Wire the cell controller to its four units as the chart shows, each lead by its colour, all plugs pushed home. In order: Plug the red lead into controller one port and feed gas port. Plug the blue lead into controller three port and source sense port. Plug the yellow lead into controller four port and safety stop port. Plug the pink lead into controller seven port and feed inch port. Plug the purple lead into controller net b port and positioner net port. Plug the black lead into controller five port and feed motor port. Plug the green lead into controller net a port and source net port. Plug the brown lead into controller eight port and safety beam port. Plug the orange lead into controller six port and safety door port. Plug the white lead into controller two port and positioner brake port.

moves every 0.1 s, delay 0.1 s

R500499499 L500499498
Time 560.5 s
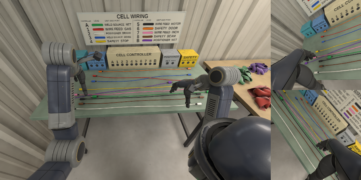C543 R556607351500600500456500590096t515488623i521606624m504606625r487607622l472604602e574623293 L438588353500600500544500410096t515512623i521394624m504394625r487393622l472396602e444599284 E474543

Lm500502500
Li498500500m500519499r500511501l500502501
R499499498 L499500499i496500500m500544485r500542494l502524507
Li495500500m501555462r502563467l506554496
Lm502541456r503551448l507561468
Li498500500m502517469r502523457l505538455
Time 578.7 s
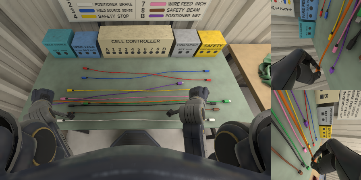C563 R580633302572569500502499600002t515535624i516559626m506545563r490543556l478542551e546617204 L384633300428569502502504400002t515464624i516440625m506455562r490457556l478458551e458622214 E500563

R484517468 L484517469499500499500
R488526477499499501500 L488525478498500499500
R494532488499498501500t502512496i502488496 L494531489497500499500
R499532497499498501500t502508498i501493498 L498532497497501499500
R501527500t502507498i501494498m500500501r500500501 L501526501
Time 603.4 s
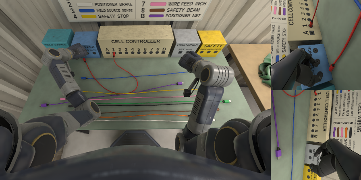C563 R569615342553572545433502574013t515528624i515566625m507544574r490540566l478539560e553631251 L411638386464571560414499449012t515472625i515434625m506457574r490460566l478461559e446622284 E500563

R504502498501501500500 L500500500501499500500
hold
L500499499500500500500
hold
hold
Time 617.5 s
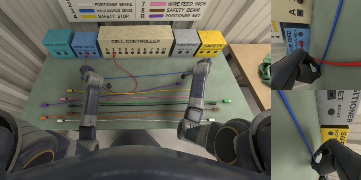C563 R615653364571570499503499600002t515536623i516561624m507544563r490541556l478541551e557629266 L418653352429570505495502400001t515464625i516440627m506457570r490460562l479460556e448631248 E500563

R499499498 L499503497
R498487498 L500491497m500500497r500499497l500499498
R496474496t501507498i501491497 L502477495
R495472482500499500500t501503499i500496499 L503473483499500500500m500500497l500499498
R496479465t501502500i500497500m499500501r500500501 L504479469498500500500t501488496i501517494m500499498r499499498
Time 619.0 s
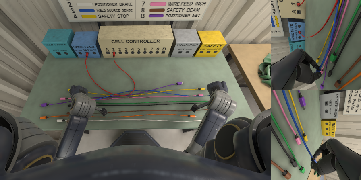C563 R607636311572569503491505599002t515535623i517560625m506545563r490543556l478541551e538626223 L421637305429570494493484401002t514466625i516442627m507455563r490457556l478458551e428621216 E500563

R452486507497483498500 L490484513496513502500t501484495i503516494
R453487519497484498500 L490485524498513502500t501489497i502512496
R455488526497484498500t501509497i501491497 L490486529499513502500t500489497m500500501
R457489529498485499500t500505499i500495499 L490487531499513502500t501487496i501513496r500500501
R457489530499485499500t500504499i500497499m500500501r500500501l501500501 L489487532499513502500t501486495i501515495
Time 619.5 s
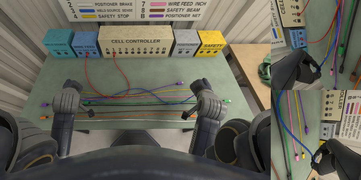C563 R582628316571567522462511592002t515535623i516560624m506545563r490543556l478541551e541623216 L415629313426567507471477407003t514466625i517442627m507455563r490457556l478458551e433625222 E500563

R457489530499485499500m500500502 L489487532500513502500t502484495i502516495m500500499r499500500
R457490530499485499500r500500502l501500502 L489489531500513502500t502484495i503518494r500500499
R457491529499485498500t501505499i501495499 L488491530500514502500t502482494i503520493
R456493527499485499500t501507498i501493498r499500500 L486492529499514501500t502483494
R455494526499485499500t501508498i501492498m500500499l500500499 L485494528499514501500
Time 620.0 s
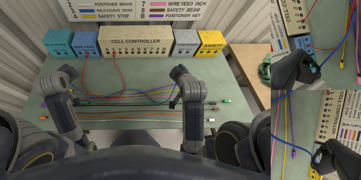C563 R557623334564566540438515577003t515535624i516561625m506544565r490543558l479541553e551630236 L409623332428565525449475417002t514466625i515442627m507455563r490457556l478458551e449631246 E500563

R455496525499484499500t501509497i501491497r500500498 L485496527500515501500
R454499524499484500500t501511497i501490497 L484498525500516501500
R453501523500484500500t502512496i502489496m500501499 L482501523500516501500e501488541
R453503522500483500500 L481504522499517501500
R453506520499483501500 L481507521499518501500t502485495i503517494
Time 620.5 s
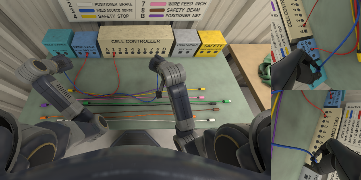C563 R531622349551565556418517555002t514535624i516560625m506545563r490543556l478541552e553631256 L401621347437565543428474436002t514466625i515442627m507455563r490457556l478458551e455627272 E500563

R453509518499484501500l500501499 L479509519499517501500t502486496i503515495
R453511518499484501500 L479510518499517501500t501490498i502511497
R453512517499484501500 L479512517499518500500m500500501r500500501
R455512517499484501500 L480513517499518500500t501489497m500500502l501500501
R458514519499484501500e498490526 L480514518498517500500r500501502
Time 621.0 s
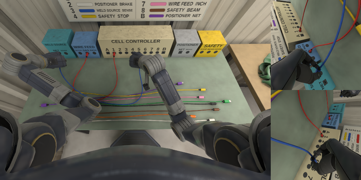C563 R504627360532567567406518527002t515536624i517560625m506545563r490543556l478542551e552627271 L390627359455566560411472464003t513466625i516441627m507455563r490457556l478458551e445619288 E500563

R462516521499485501500 L482517520498517501500
R468519523499487501500 L485519522499516501500t502488497i502513496
R480522525499490502500 L490522524499513500500t502487496i502515495r500500499
R493523527499494502500 L495523526499510500500t502485496i503516495m500500499r500499498l500500499
R501517527 L500516525500506500500t502484495i503517494
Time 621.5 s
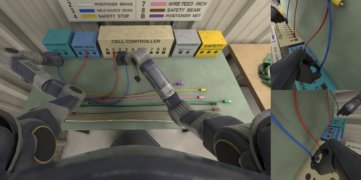C563 R484637373514569571402519502002t515536624i517560625m506545563r490543556l478542551e549621284 L382638372475568569405471493002t514466625i516442627m507455565r490458558l479458552e430610297 E500563

R503507525500499501500 L502506523500502500500t502482494i503518493
R503501514 L502501513i501519493m500500499
Rt502509497i501491497 L501499503
Rt502508498i500492498 Lt503485495i502517494
R501499499t501504499i499496499 Lt502489497i502513496
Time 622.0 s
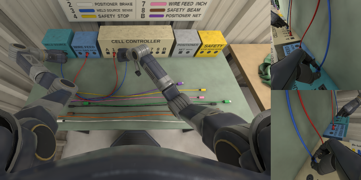C563 R484642383512570570402518499002t515535624i517560625m506545563r490543556l478542551e548618290 L381643382479568570404471499002t513465625i515441627m507455563r490457556l478459551e425604301 E500563

Ri500496499m500499501r500500501l501499501 Lt502490498i502512497m500500501
Rm500499502l501499502 Lt502490497r499500501l500500501
Rr500500502 Lm500500502
L502498499r500501501
L503498499
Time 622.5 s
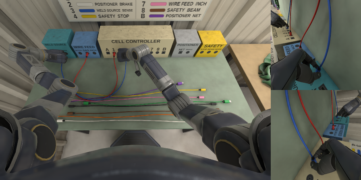C563 R484642383512570571402518499003t516535624i516561625m506544564r490543557l478541552e548618290 L381643382479568570404471499002t513466625i516441627m507455564r490457557l478458552e425604301 E500563

hold
R502500499
hold
hold
R501498501498499500500t500506499i501493498m500500501r500499500 L501498501t502487496i502513496r500500501l501501501
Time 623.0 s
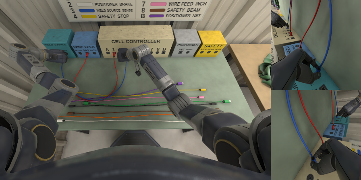C563 R484642383512570571402518499003t516535624i516561625m506544564r490543558l479541553e548618290 L382643382479568570404471499003t513466625i516442627m507455565r490458558l478459552e425604301 E500563

R501498503496498500500t500510497i502489496r500500499 L501498504499499500500t503483495i503517494r500499500l501500500
R502497504495498500500i502488496m500501499l500500499 L501498504499498500500t503482494i503518493m500500499r500499499
R502498503495499500500t500511496r499501498 L501498503499498501500m500500498l500499499
R501497502496499501500 L502498502499498500500r500500498
R501498501497499501500m500500499 L502498502499499500500
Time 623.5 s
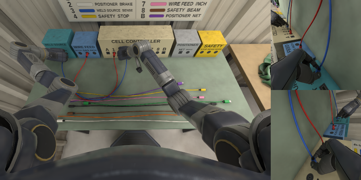C563 R485642385511575566402518496002t515535624i516560625m506545564r490543557l478541552e548615294 L382642384477569569404471497002t514466625i516442627m507455564r490457557l479458552e425603302 E500563

R502498502498500500500l500501499 L501499502
R502499503 L500499503
R501499503 L500498503
R501499503 L501498503
R501499504 L501498504t502480493i503521493l500500499
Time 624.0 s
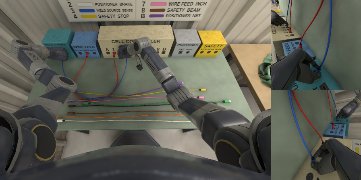C563 R485642386510577563402517495002t515536624i516560625m506545563r489543556l478542551e547613296 L382642386476570567404471497002t514465625i516442627m507455563r490457556l478458551e424602303 E500563

R502500505t500514496i502486495 L501499505t502477491i504523491
R502500506t501516495i503483494 L501499507t502474490i505526489
R502500507t501519493i504480492 L500499508t502472488i506529487
R502500507t501521491i504478491 L500498509t502470487i506531486
R502500508t500524489i503476489 L500498511t501469486i506533484
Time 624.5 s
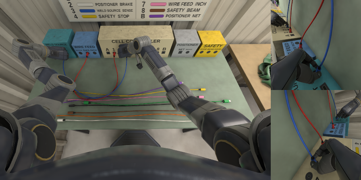C563 R485641389510577563402517494001t517536624i517560625m506545563r489543556l478542551e547611299 L382643388477570567404471497001t516465625i516442627m507455563r490457556l478458551e423600305 E500563

R502500508t500525489i502475488 L500498512t503470487
R502500509i501474488 L500499513
R502501509
hold
hold
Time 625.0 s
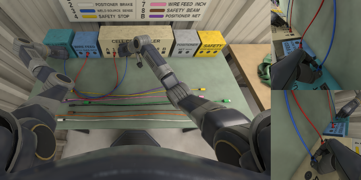C563 R485641391510577563402517494001t517537624i517559625m506545563r489543556l478542551e546610301 L382643389477571567404471497001t520464625i517442627m507455563r490457556l478458551e423599306 E500563

hold
hold
L498498510502499501500
hold
L499499506
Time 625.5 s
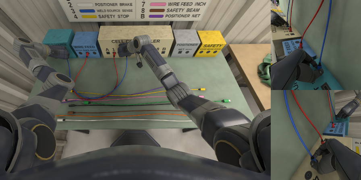C563 R485641391510577563402517494001t517537624i518560625m506545563r489543556l478542551e546610301 L382642390476570567404471497000t527461624i516442627m507455563r490457556l478458551e423599306 E500563

Lt489476489
Lt487477490
hold
Lt485477490
Rt499518493i502480492 Lt485479491i506531485r499499500
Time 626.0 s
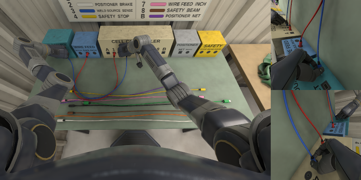C563 R485641390510577563402517494000t518537623i518560625m506545563r489543556l478542551e546610300 L382642390476570567405471496000t530459623i516443627m507455563r490457556l478458551e423598306 E500563

R502500503t499506498i500493498 L502500498500500500500t483482493i505529487
R501500500500500500500t500499500i500501500 L502501494499501500500t483485494i505526489
R501500500t500498500i500502500 L502501492t482488495i504522491
Rt500497500i500503500 L501500491t485485494i504523491e505503500
Rt500497500i500503500 L502499490
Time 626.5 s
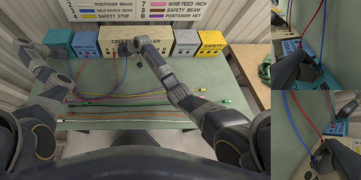C563 R485641389510577563402517494004t518535624i518562625m506545563r489543556l478542551e546610299 L382643388476571567405470497000t524463624i516442627m507455563r490457556l478458551e423600304 E500563

L502498490500500500500t495482494i503521492
Rt499496500i499501500m500499503r500499502l500499501 L501499492t503485495i501518493
Rt498496500i498500500m500500506r500500504l501498504 L501499496t507490498i500512496
R500499498i498501500m500500506r500499504l500499503 L501499500t505497499l500500501
Rm500500506l501498505 L501499501t505495499i500504499
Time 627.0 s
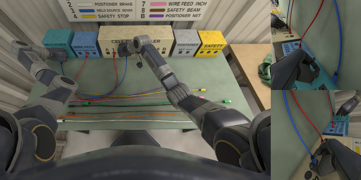C563 R485641389510577563402517494010t517530624i517565625m506544566r490542558l478541552e546610299 L382643384476571567404471497000t511459623i517451624m507455563r490457556l478458551e425602303 E500563

Rm500500502r501497504l500500503 Lt505493498i501507497
Rm500500502l500500503 Lt505491498i501508497l501500500
Rm500500502r500499505l500500502 Lt505490497i502509496
Rr500500502
Rm500500502r500501502l501499502 L500499499t505498499i500501499m500501503r500501502l501501502
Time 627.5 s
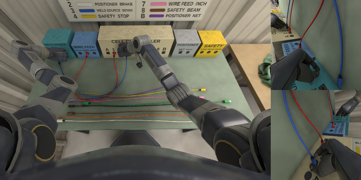C563 R484641389510577563402517494012t516528624i516566625m507544571r490540564l478540558e546610298 L382643384476571567404471497000t511459623i517451624m507455563r489457556l478458551e425602303 E500563

Rm500500502 L500499500t504510500i499487501m500502507r500502506l501503504
L500498500t503516501i498481501m500500508l501502507
L501497498t502514501i498483501m500500506
L501493496502501500500m500500502r500500502l500500503
L502489496503502500500i499497500m500500502r500500502l500500502
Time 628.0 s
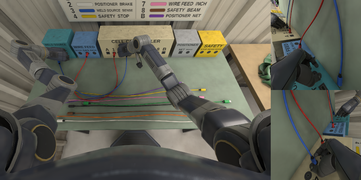C563 R484641389510577563402517494012t516528624i516566625m507544574r490540566l479539559e546610298 L381643384476571567404471497011t514472624i516435625m507456571r490459562l479461557e425601303 E500563

L502487498503503500500m500500502
L502488501503502500500r500500502
hold
Lt500499500
Lr500501501
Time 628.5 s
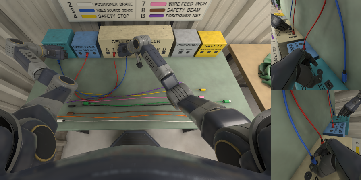C563 R484641389510577563402517494012t516528624i516566625m507544574r490540566l479539559e546610298 L382638384479567571404471499016t514475624i515432625m507457574r490459565l478461559e425601303 E500563

hold
Rt499499500i499501500
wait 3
R501495496
R501484487
R502475477500503500500
R502471467500508500500
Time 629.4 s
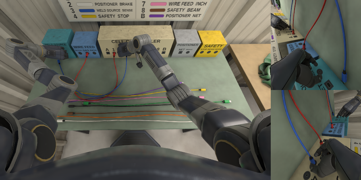C563 R484638387510577563402517494013t515527624i515567625m507544574r490540566l479539560e547611297 L382638384479568571404471499015t515474624i515432625m507457574r490460566l478461559e425601303 E500563

R506471460501512500500
R514473457503512500500
R521476457504511499500t500500501
R525479459505509499500 L502498499
R525481462505507499500
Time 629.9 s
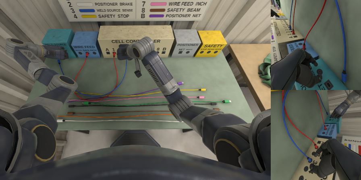C563 R490623366521575563402517513013t515527624i515567625m507544574r490540566l479539560e550620287 L382638385479568571404471499015t515474624i515432625m507457574r490460566l478461559e425601303 E500563

R522485468504506498500
R516489477503505498500
R508495489
R503499497
R501500499500500500500
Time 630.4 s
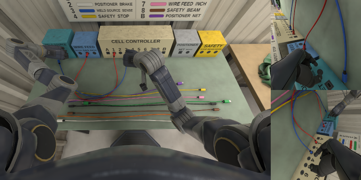C563 R499616352528570566404517523013t515527625i515567625m507544574r490540566l479539560e552625277 L382638385479567571404471499015t515474624i515432625m507457574r490460566l478461559e425601304 E500563

R501499499
L500498499500499499500
L496499498500495497500t501496499i500504499
L491499497501491494500t501501500i499500500
L488499497501487492500t500496499i500504499
